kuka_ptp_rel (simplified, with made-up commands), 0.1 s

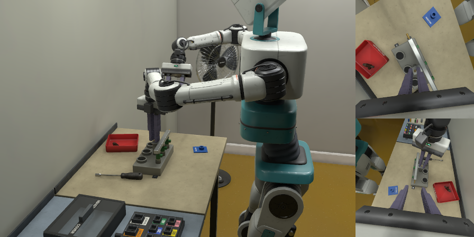R joints 90 68 -94 107 -63 65 -57, 437 -200 982, 2 57 -82, 100 -3 0, 44. L joints 79 6 -89 76 -100 88 -40, 476 -21 884, 0 0 -100, -94 35 0, 14. Torso joints 392. Base. Camera 91 1486 1588, 17 -91 -37, -98 -19 0

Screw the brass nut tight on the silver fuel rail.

L: PTP_REL {A1 -0.34, A2 -0.06, A3 0.54, A4 -0.10, A5 -0.42, A6 0.39, A7 12.33}
